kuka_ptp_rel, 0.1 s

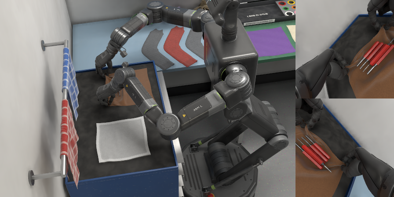R joints 83 45 -77 96 61 -67 39, 571 -181 974, 0 0 -100, 97 26 0, 0, tips 16 43 122, 23 54 125, 6 53 124, -10 43 56, -22 42 51. L joints 75 19 -66 88 45 -81 46, 574 16 974, 1 0 -100, -97 26 -1, 0, tips 16 -38 123, 24 -49 125, 7 -49 124, -10 -43 56, -22 -42 51. Torso joints 295. Base. Camera 474 1300 2286, -5 -70 -72, -99 13 -6

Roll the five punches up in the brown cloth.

R: PTP_REL {A1 -0.05, A2 0.45, A3 0.12, A4 0.93, A5 -0.66, A6 0.23, A7 0.54}
R: GRIP(0.3)
L: PTP_REL {A1 -0.12, A2 0.34, A3 0.22, A4 0.64, A5 -0.25, A6 0.27, A7 0.32}
L: SET_thumb({thumb_x 0.0, thumb_y -1.5, thumb_z -0.4})
